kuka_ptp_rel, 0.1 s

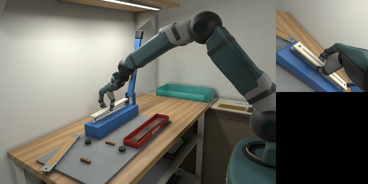R joints 4 31 88 21 -6, 718 -39 117, 5 -6 -100, 100 0 5, 24, tips 15 28 125, 24 66 126, 7 67 125. Torso joints 486. Base. Camera 100 649 435, 52 -81 -26, -85 -53 -4

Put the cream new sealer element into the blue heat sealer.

PTP_REL {A1 0.06, A2 0.10, A3 0.14, A4 -0.24, A5 -0.04}
GRIP(8.9)
